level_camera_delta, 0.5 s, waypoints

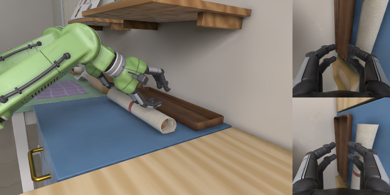R 41 153 570, 71 53 46, -44 85 -30, 27, tips 19 -21 147, 18 22 147, -18 22 147, -18 -21 146. L -84 152 763, 71 53 46, -44 85 -29, 27, tips 18 21 147, 18 -21 147, -18 -21 146, -18 22 147. Base. Camera 1049, 1 28 96, 100 -4 0

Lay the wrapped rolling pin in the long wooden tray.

R502503501500500500501i500500500m500500500r500500500 L502503501500500501500t500500500r500501500 B500500500
